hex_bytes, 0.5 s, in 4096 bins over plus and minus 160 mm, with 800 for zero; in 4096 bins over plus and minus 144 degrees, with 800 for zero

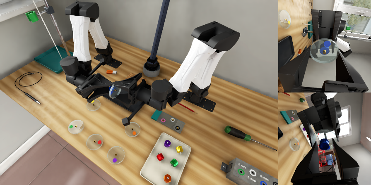R -113 457 407, 84 0 -53, -4 -100 -6, 40. L -98 459 389, -84 1 54, 3 -100 6, 69. Camera 634, 0 77 64, 100 1 0

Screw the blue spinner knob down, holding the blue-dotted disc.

7DB7CC7E48047F948177B7E07F180D7FE7FC48E37D
